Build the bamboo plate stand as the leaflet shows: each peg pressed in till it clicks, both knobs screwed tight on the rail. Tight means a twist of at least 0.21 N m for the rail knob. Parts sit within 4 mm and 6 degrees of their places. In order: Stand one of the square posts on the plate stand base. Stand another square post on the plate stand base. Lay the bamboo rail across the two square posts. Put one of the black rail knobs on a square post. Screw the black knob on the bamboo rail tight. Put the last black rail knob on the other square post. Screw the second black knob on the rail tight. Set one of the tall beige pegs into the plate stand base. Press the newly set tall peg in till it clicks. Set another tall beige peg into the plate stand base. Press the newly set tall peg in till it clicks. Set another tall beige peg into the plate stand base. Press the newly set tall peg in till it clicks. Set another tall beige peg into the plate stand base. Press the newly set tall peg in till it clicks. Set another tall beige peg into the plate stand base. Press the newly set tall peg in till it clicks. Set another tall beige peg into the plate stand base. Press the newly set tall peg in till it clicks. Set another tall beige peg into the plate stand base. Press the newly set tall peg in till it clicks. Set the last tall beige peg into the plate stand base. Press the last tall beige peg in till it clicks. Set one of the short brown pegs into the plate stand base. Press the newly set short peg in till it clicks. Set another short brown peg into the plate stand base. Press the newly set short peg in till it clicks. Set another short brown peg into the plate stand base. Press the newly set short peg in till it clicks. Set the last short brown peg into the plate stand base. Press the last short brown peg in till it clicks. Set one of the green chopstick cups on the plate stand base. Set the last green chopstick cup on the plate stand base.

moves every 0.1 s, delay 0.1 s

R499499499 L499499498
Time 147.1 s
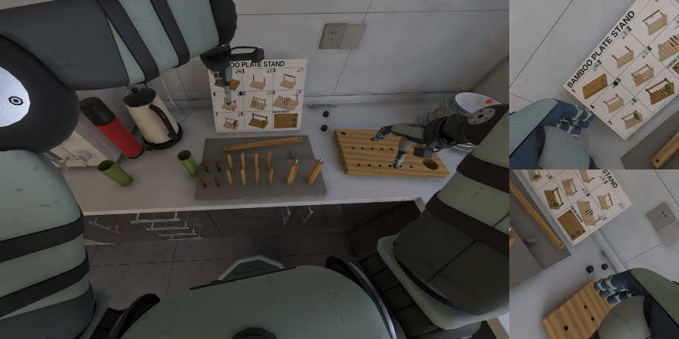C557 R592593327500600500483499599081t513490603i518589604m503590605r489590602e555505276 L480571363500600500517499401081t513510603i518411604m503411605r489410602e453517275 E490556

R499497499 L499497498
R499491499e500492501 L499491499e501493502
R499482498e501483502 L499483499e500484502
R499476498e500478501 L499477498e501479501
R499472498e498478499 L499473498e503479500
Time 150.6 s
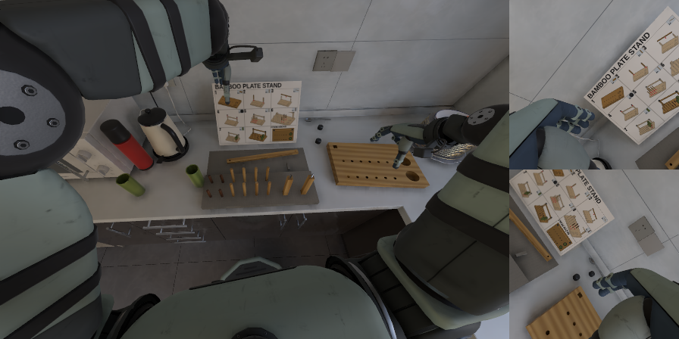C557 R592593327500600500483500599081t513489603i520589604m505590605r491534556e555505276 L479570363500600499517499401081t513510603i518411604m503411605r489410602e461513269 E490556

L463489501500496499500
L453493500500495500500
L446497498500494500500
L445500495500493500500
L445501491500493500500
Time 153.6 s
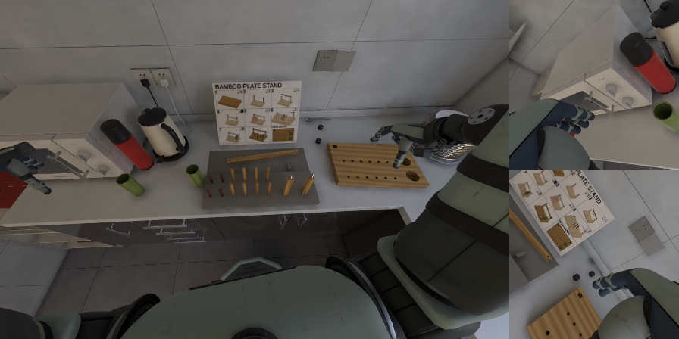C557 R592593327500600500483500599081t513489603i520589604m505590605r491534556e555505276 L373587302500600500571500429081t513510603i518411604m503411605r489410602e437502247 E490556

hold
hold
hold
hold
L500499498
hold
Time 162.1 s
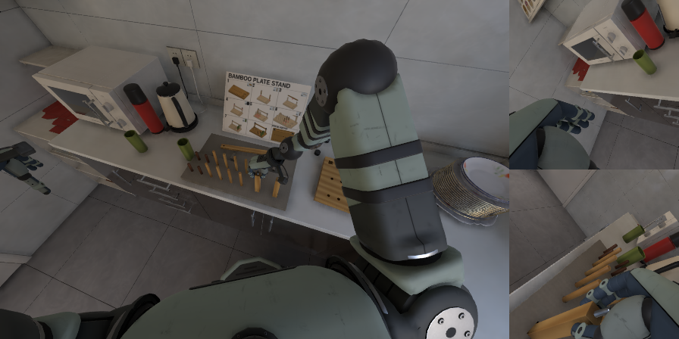C557 R503640336500600500404500528015t513525604i520553606m506553605r492534553e532531304 L373587302500600500571500429081t513510603i518411604m503411605r489410602e438502246 E490556

R501488499r500500498
R501484499
R501483498r500500498
R501485499
R501489499
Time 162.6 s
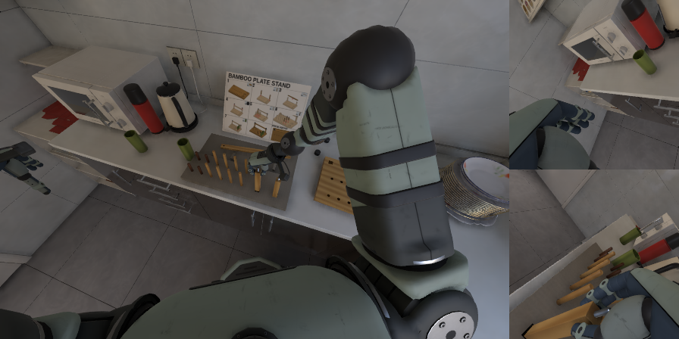C557 R503634336500600500404500528015t513525605i520552606m505552605r492534550e533527301 L373587302500600500571500429081t513510603i518411604m503411605r489410602e438502246 E490556

R501494499r500501498
hold
hold
R500489499t502518494i499490497m499492497r500501499
R501477499t502515495i499492497m500493497
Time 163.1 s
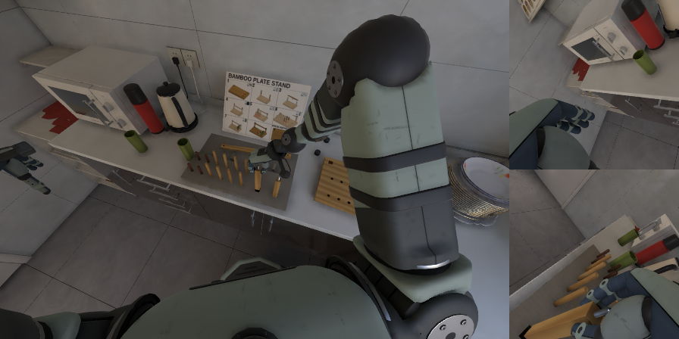C557 R503631336500600500404500528015t513525605i520552606m505552605r492535548e533525299 L373587302500600500570500429081t513510603i518411604m503411605r489410602e438502246 E490556

R501465499t501512497i499493498m500494498r500501499
R503457499t501511497m500495498
R508450501500502500500t501510497i499494498
R514449503500505500500t501509497m500496498
R523451505500507500500t501508498i500495499r500500501
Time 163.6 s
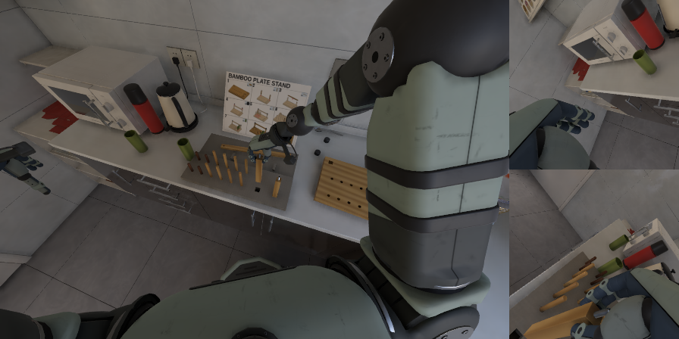C557 R505611336500600500404500529016t512524605i520552606m505553606r492536546e536513287 L373587302500600500571500429081t513510603i518411604m503411605r489410602e438502246 E490556

R532456508500510500500i500496499m500497499
R540464509500513500500e518488482
R547471510500514500500t501508498r500500501
R550480510500515500500
R553485510500516500500
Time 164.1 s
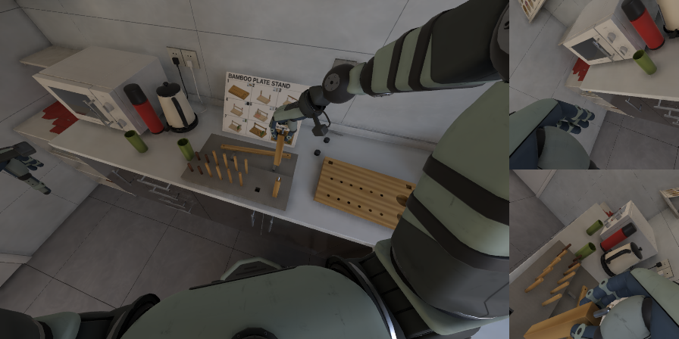C557 R522590340500600501412500548016t513524605i521552606m506553606r492536548e546505275 L373587302500600500570500429081t513510603i518411604m503411605r489410602e438502247 E490556

R554490509500516500500
R555494508500516500500r500499501
R555497507500516500500e512502502
R554500505500516500500e503504510
R554502505500516499500t502507499e504505513
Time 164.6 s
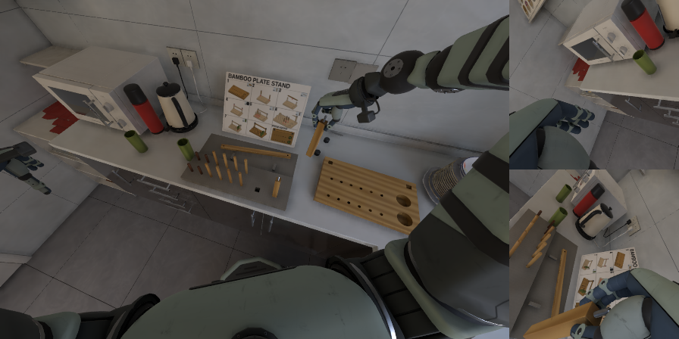C557 R552585345499600500431499572016t513524605i521552606m506553606r492535549e557504272 L373587302500600500570500429081t513510603i518411604m503411605r489410602e437502247 E490556

R554504505500516499500e508507514
R554506503500516500500e512508514
R554507501500515500500e518508511
R555508500500515500500
R555509499500516500500
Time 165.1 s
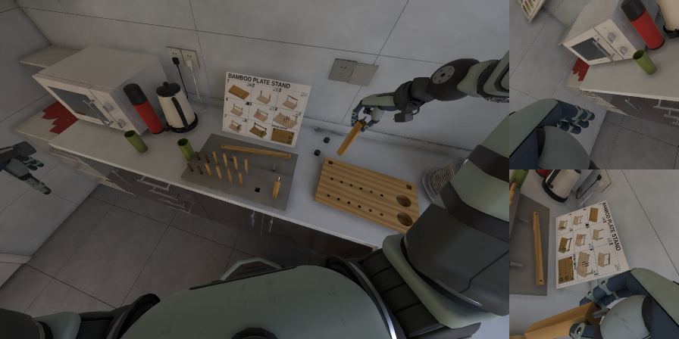C557 R581588347499600500455500589016t513523605i521552606m506553606r492535549e563507278 L373587302500600500570500429081t513510603i518411604m503411605r489410602e437502246 E490556

R554510499500515499500
R552511498500514499500
R553513497500515500500
R552514496501515500500
R553515494501515499500
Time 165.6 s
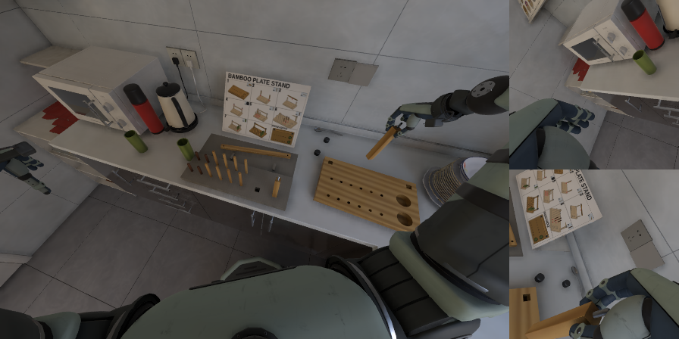C557 R611594347499600499482500598016t513523605i521552606m506553606r492535549e578513281 L373587302500600500570500429081t513510603i518411604m503411605r489410602e437502246 E490556

R552516493500515499500
R550516492500514499500
R550518492500514500500
R549520491500514500500
R548521490501514499500
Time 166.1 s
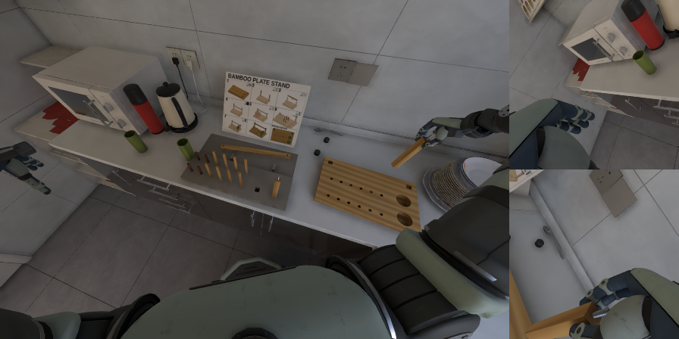C557 R640604344499600500510501600016t513523605i521552606m506553606r492535549e593523282 L373587302500600500570500429081t513510603i518411604m503411605r489410602e437502246 E490556

R547523489501514499500
R544525489500513500500
R539527489500511500500
R531527491500509499500
R519523494500506499500
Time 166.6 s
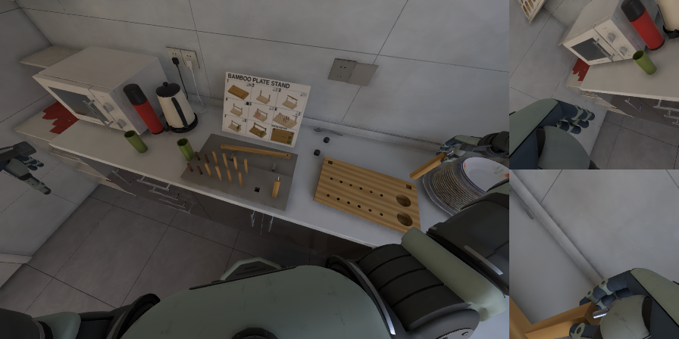C557 R664618339499600500533501594016t513523605i521552606m506553606r492535549e607539280 L373587302500600500570500429081t513510603i518411604m503411605r489410602e437502247 E490556

R509517496501504499500
R503508497
hold
hold
hold
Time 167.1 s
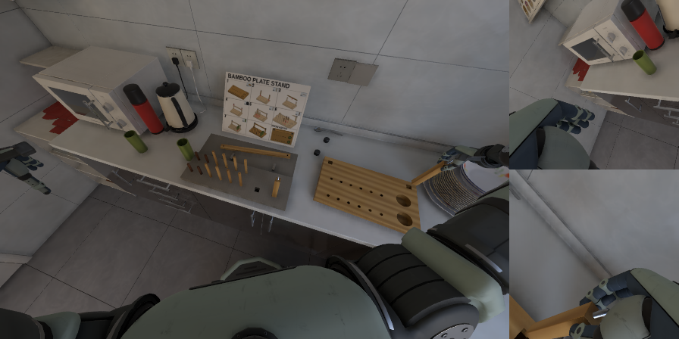C557 R670626337500600500540500592016t513523605i521552606m506553606r492535549e610546280 L373587302500600500571500429081t513510603i518411604m503411605r489410602e437502247 E490556

hold
hold
R498498499
R497498499
R497498498
hold
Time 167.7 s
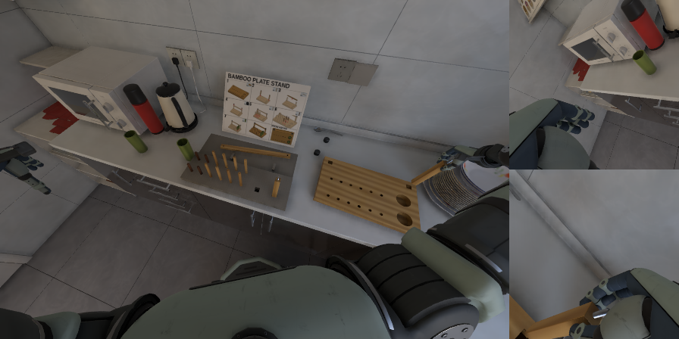C557 R670626337500600500540500592016t513523605i521552606m506553606r492535549e610545280 L373587302500600500570500429081t513510603i518411604m503411605r489410602e437502247 E490556

hold
hold
R498503497t500508498i499497499m499498499
R498508495
R498509496
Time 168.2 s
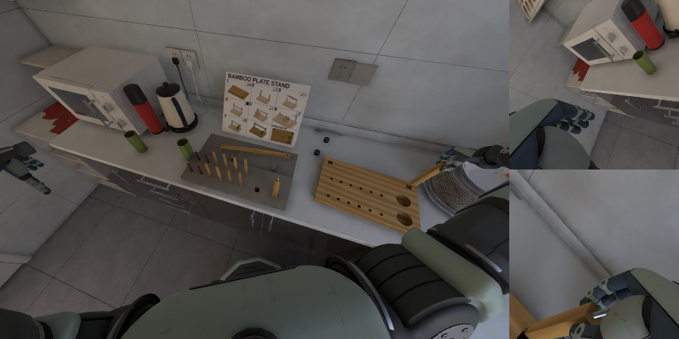C557 R670627336500600500540500592016t513524605i520553606m505553606r492535549e610545280 L373587302500600500571500429081t513510603i518411604m503411605r489410602e437502247 E490556

R499506497500499500500
R499503498
R499500499500500500500
hold
hold
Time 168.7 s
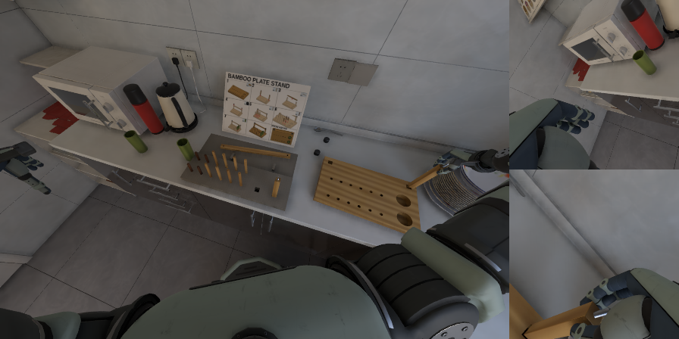C557 R669630336499600500539500592016t513524605i520553606m505553606r492535549e611547280 L373587302500600500570500429081t513510603i518411604m503411605r489410602e437502247 E490556

R499500499
R499502499
R499503499
R499503499
R499502499
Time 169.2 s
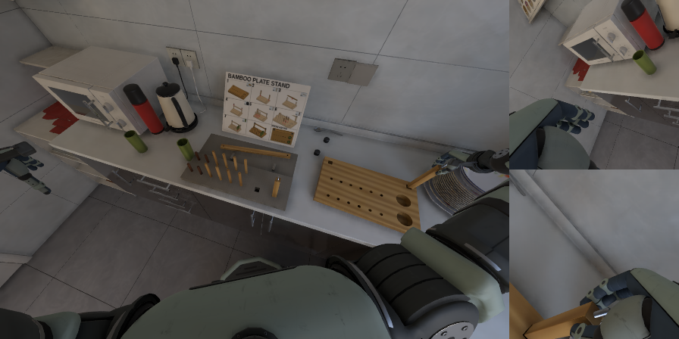C557 R669632336499600500539500592016t513524605i520553606m505553606r492535549e611548281 L373587302500600500571500429081t513510603i518411604m503411605r489410602e437502247 E490556

R499502499
R499503499
R499503499
R499503499
R499504499
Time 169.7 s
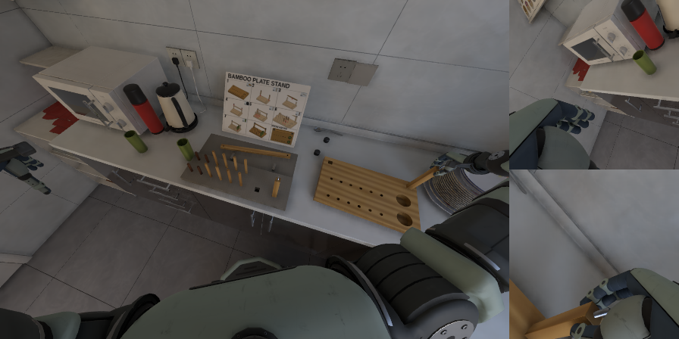C557 R669634336500600500539500592016t513524605i520553606m505553606r492535549e611549281 L373587302500600500571500429081t513510603i518411604m503411605r489410602e437502247 E490556

hold
hold
hold
R499503499
R499508498
R500508498
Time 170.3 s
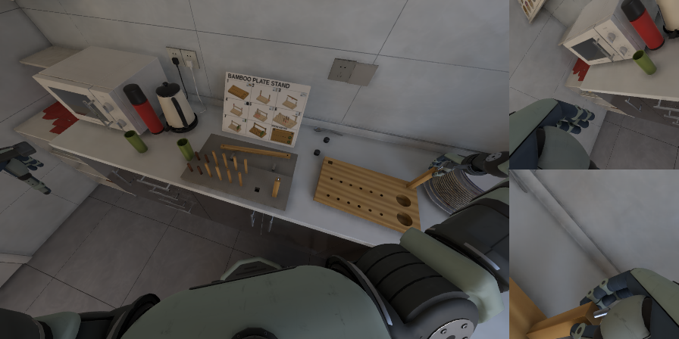C557 R669636336500600500539500592016t513524605i520553606m505553606r492535549e612551281 L373587302500600500571500429081t513510603i518411604m503411605r489410602e437502247 E490556

R500506499
R499503499
hold
hold
hold
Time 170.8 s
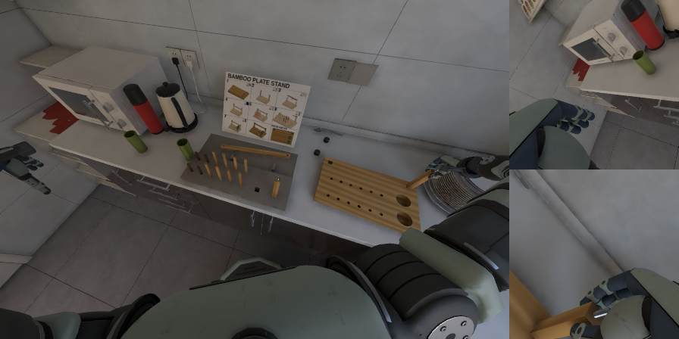C557 R670639336500600500539500592016t513524605i520553606m505553606r492535549e613553281 L373587302500600500570500429081t513510603i518411604m503411605r489410602e437502247 E490556

Rt500506498m500498499
Rt500502500i500499500m500499500
Rt500499500i500501500m500501500
hold
Rt500499500i500501500m500501500
Ri500501500m500501500
Rt500497500i500503500m500503500
Rt500494500i500507500m500506500r500499502
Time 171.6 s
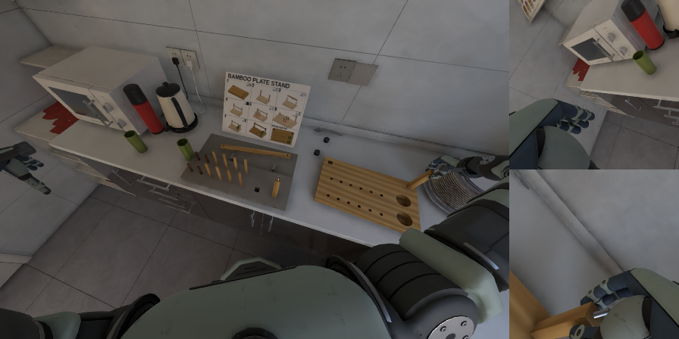C557 R670639336500600500539500592020t512522605i520555606m505555606r492535549e613553281 L373587302500600500571500429081t513510603i518411604m503411605r489410602e437502247 E490556

Rt500492500i500509500m500508500r500499504
Rt500495500r500499505
hold
Ri500501499r500500503
hold
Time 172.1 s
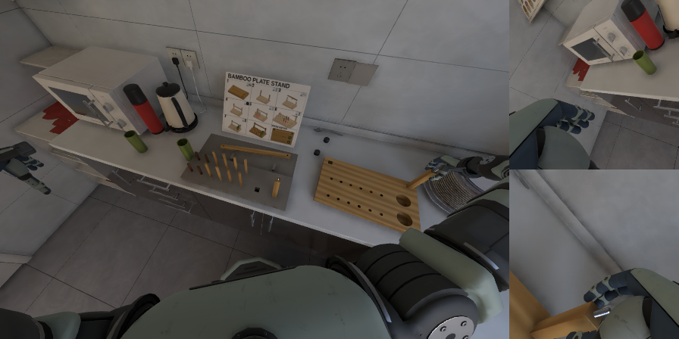C557 R670639336500600500539500592036t512515605i520564606m505563606r492534554e613553281 L373587302500600500571500429081t513510603i518411604m503411605r489410602e437502247 E490556

hold
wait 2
R499489498
R499479498
R499469499
R498465499
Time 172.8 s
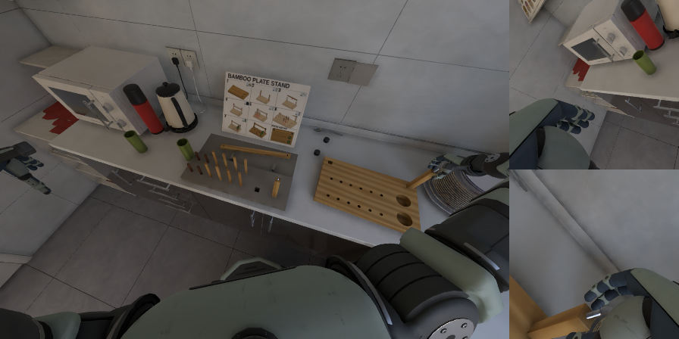C557 R670635336500600500539500592037t512515605i520564605m505563606r492534556e612550281 L373587302500600500570500429081t513510603i518411604m503411605r489410602e437502246 E490556

R495469500500499500500
R490475501500497500500
R478483503500493500500
R466486506500490500500
R456489506500487500500
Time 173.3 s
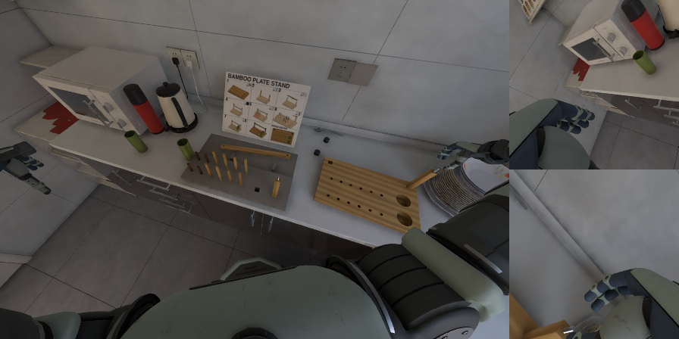C557 R665621337500600500534500594037t512515605i520564605m505563606r492534556e607539281 L373587302500600500571500429081t513510603i518411604m503411605r489410602e437502247 E490556

R449491507500485500500
R446493506500484500500
R446494505500484500500
R447495504500484501500
R446496502499483501500
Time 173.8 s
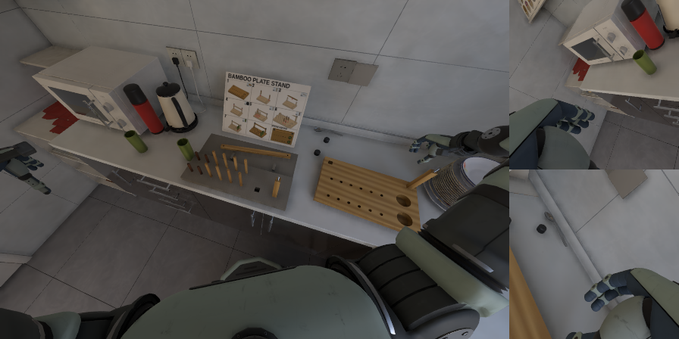C557 R639616341500600500507500600037t512515605i520564605m505563606r492534556e595527285 L373587302500600500571500429081t513510603i518411604m503411605r489410602e437502247 E490556

R446497501500483500500
R445498501500484500500
R446498499500484500500
R446499498500484500500
R445499497500483501500
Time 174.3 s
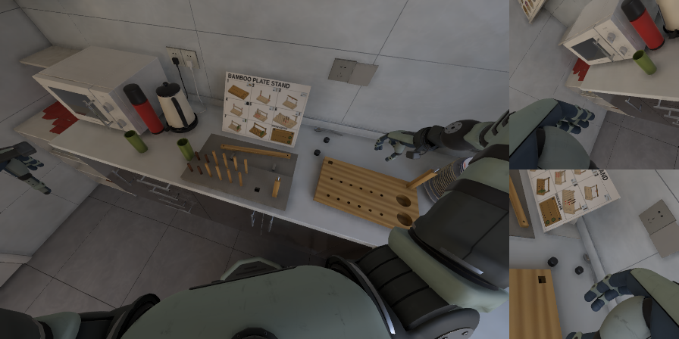C557 R609615343500600500476500597037t512515605i520564605m505563606r492534556e582520288 L373587302500600500571500429081t513510603i518411604m503411605r489410602e437502246 E490556

R447500496499483501500
R446500495500483500500
R446500494500483500500
R447501492500483501500
R448502492500483501500
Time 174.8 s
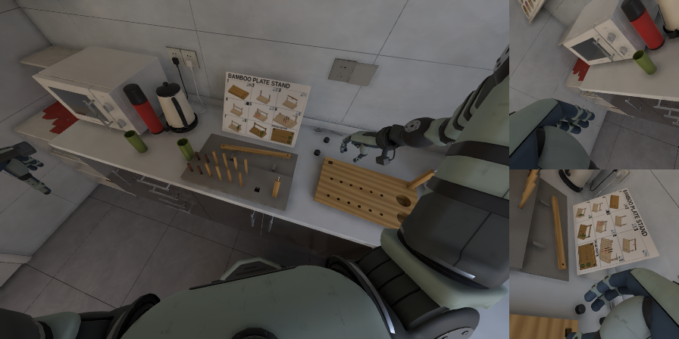C557 R579615341500600500447500585037t512515605i520564605m505563606r492534556e568516290 L373587302500600500571500429081t513510603i518411604m503411605r489410602e437502246 E490556

R448502491500483500500
R447503490500483500500
R447504488500483500500
R448505488500482500500
R449506487500482501500
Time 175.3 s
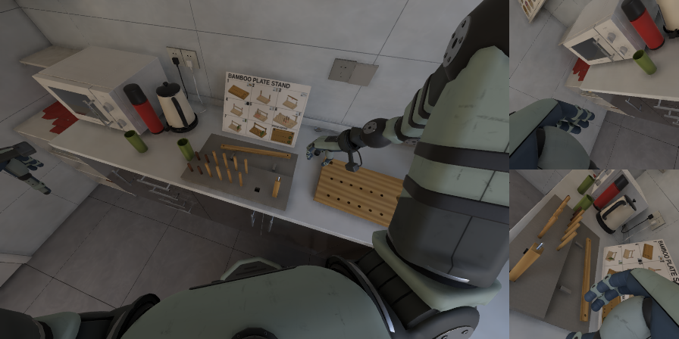C557 R551617337500600500423500563037t512515605i520564605m505563606r492534556e554514291 L373587302500600500571500429081t513510603i518411604m503411605r489410602e437502246 E490556

R451507487500483501500
R456510487500484500500
R462512488500486500500
R474512492500491501500
R486511495500494501500
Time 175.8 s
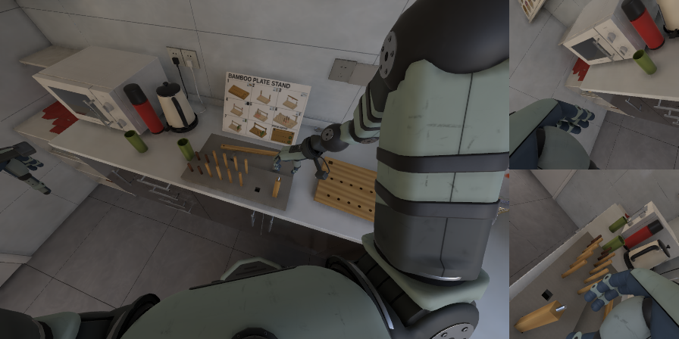C557 R525622330500600500407500536037t512515605i520564605m505563606r492534556e541517294 L373587302500600500571500429081t513510603i518411604m503411605r489410602e438502246 E490556

R495507497
hold
hold
hold
hold
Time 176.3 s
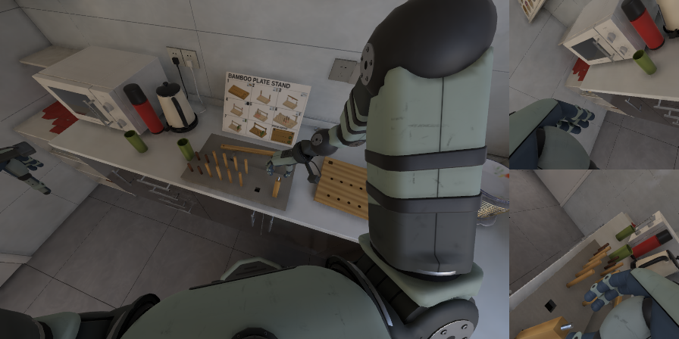C557 R521625329500600500405500531037t512515605i520564605m505563606r492534556e539519296 L373587302500600500571500429081t513510603i518411604m503411605r489410602e438502246 E490556

hold
hold
R502500499
hold
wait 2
R501507500
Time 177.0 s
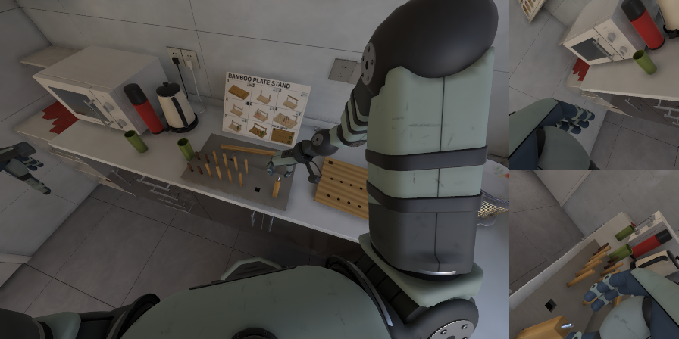C557 R521625329500600500405500531037t512515605i520564605m505563606r492534556e540519296 L373587302500600500571500429081t513510603i518411604m503411605r489410602e438502246 E490556

R502515500500499500500e497513512
R502520499e498517515
R501522499t500504499i500499500m500497499
R501519499t500502499m500499499
R501516499t501507499i499498500m500497499r500500499
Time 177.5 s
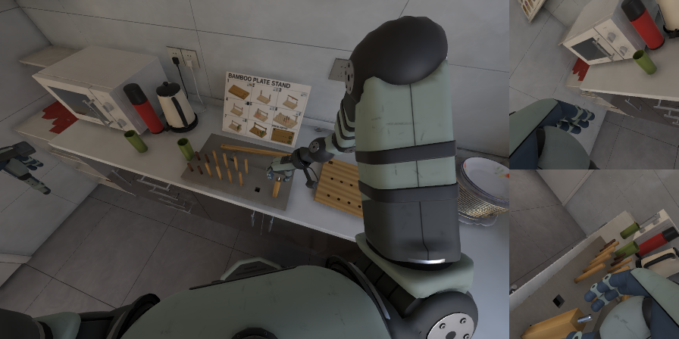C557 R522635329500600500405500531034t512516605i520564605m505562605r492534556e539526301 L373587302500600500570500429081t513510603i518411604m503411605r489410602e438502246 E490556

R500512499t500501500i500499500m500499500r499500500
R500509499t500499500m500501500r500500501
R501505498t500505499i500497500m500497500r500500499
Rt500499500i500500501m500499500r501500500
Rt500500501m501500500
